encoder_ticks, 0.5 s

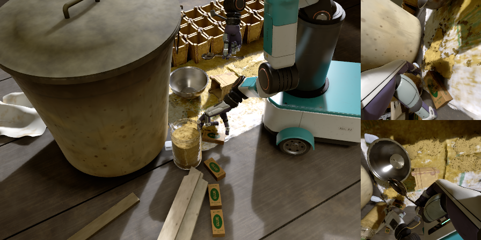R joints 49 59 -91 108 60 -21 140, 318 -106 226, 3 95 -30, -10 -30 -95, 0, tips 15 41 121, 23 54 121, 6 56 122, -8 29 64, -17 31 56. L joints 18 19 -60 71 -50 -67 82, 324 178 59, -2 50 -87, -100 -3 0, 93, tips 15 10 122, 24 -103 119, 6 -105 123, -9 -31 78, -19 -32 71. Torso joints 5. Camera 182 1193 1204, 18 -67 -72, -98 -22 -4
2605,2719,1013,3273,2731,1813,3637,0,15,41,121,23,54,121,6,56,122,-8,29,64,-17,31,56,2255,2267,1362,2853,1476,1283,2980,93,15,10,122,24,-103,119,6,-105,123,-9,-31,78,-19,-32,71,5

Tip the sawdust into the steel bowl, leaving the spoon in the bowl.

2604,2719,1013,3273,2731,1814,3637,0,17,52,117,22,46,118,6,52,121,-8,29,63,-17,31,57,2283,2218,1345,2704,1430,1346,3054,93,15,10,122,24,-104,119,6,-105,123,-9,-31,78,-18,-32,71,5
